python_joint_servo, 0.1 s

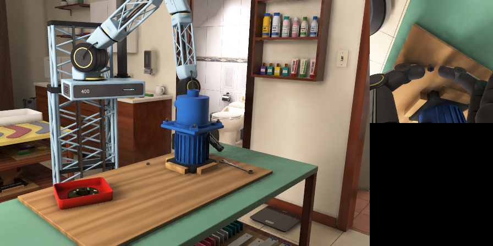R joints -48 44 -9 127 -45 3 41, 493 311 818, 19 -2 -98, 69 72 12, 22, tips 0 -23 157, 30 123 158, 0 22 160, -30 124 157. Torso joints 564. Base. Camera 1687 -441 1240, -84 50 -21, 51 86 2
arm.servo_j([-0.831, 0.768, -0.155, 2.215, -0.792, 0.045, 0.715])
arm.gripper.move(0.022)
arm.move_thumb(0.000, -0.023, 0.157)
arm.move_index(0.030, 0.123, 0.158)
arm.move_middle(0.000, 0.022, 0.160)
arm.move_ring(-0.030, 0.124, 0.157)
torso.move(0.564)
base.move(0.000, 0.000, 0.000)

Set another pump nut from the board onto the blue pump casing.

arm.servo_j([-0.838, 0.773, -0.164, 2.213, -0.791, 0.037, 0.718])
arm.gripper.move(0.021)
arm.move_thumb(0.000, -0.021, 0.158)
arm.move_index(0.030, 0.125, 0.157)
arm.move_middle(0.000, 0.020, 0.160)
